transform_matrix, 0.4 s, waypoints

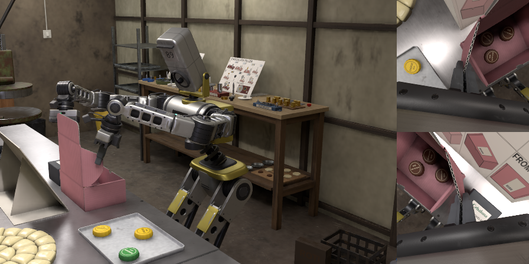R 573 -142 193, 21 27 -94, 80 -60 0, 2. L 570 182 193, 26 -24 -94, -70 -72 0, 2. Base. Camera 1215 1656 703, -57 -78 -25, -81 59 0
right matrix: 0.564 0.799 0.209 0.573 0.750 -0.601 0.275 -0.142 0.345 0.002 -0.939 0.193; gripper: 0.002
left matrix: 0.670 -0.696 0.257 0.570 -0.653 -0.718 -0.243 0.182 0.353 -0.005 -0.935 0.193; gripper: 0.002
base: 0.000 0.000 0.000

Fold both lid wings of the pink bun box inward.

right matrix: 0.814 0.491 0.310 0.556 0.462 -0.871 0.169 -0.122 0.353 0.006 -0.936 0.192; gripper: 0.000
left matrix: 0.866 -0.355 0.351 0.553 -0.333 -0.935 -0.124 0.159 0.373 -0.009 -0.928 0.191; gripper: 0.000
